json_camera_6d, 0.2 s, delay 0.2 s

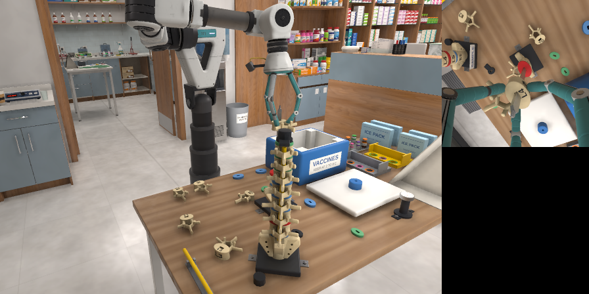R 180 -77 913, 8 97 22, 54 -23 81, 36, tips 0 -24 199, 23 14 199, -19 12 200. Base. Camera 566, -3 -93 -36
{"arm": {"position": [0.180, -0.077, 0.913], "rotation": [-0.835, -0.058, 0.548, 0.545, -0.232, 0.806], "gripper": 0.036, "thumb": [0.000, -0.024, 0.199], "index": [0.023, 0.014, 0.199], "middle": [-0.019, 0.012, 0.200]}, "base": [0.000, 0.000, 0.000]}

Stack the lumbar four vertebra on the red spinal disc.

{"arm": {"position": [0.182, 0.000, 0.943], "rotation": [-0.807, 0.123, 0.578, 0.562, -0.139, 0.815], "gripper": 0.021, "thumb": [0.000, -0.019, 0.198], "index": [0.015, 0.008, 0.197], "middle": [-0.012, 0.007, 0.198]}, "base": [0.000, 0.000, 0.000]}
